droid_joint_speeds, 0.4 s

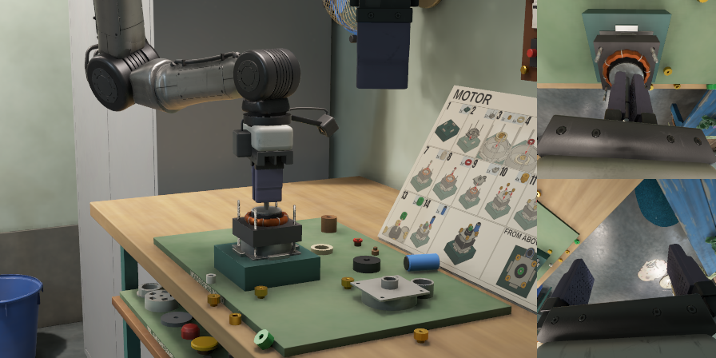R joints 52 61 -60 122 73 -95 55, 419 -300 361, 0 0 -100, 0 -100 0, 94. L joints -9 28 -30 122 19 -99 59, 272 196 137, 0 0 -100, 35 -94 0, 8. Torso joints 590. Base. Camera 400 -1014 418, -10 97 -21, 99 10 0

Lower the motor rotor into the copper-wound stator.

[0.00, 0.00, 0.00, 0.00, 0.00, 0.00, 0.00, 0.00, -0.01, -0.01, -0.02, -0.10, -0.03, 0.10, -0.02, 1.00, 0.000, 0.000, 0.000, 0.000]
